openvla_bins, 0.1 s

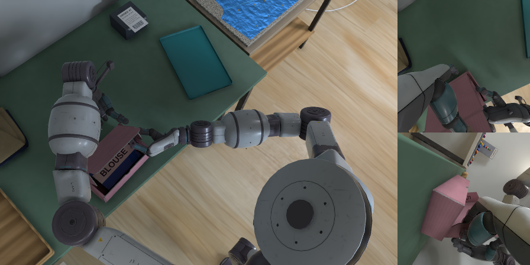R -241 0 1494, -87 -46 16, -48 75 -46, 0, tips 22 52 151, 29 69 153, 6 71 154. L -285 -29 1414, 55 73 39, 54 4 -84, 119, tips 21 44 130, 30 -159 131, 5 -160 132. Base. Camera 1509, 11 -39 -91

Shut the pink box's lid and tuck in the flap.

128 128 128 128 128 128 0 128 128 128 128 128 128 128 128 128 128 133 130 130 127 129 255 128 126 131 128 131 130 128 130 130 128 128 128
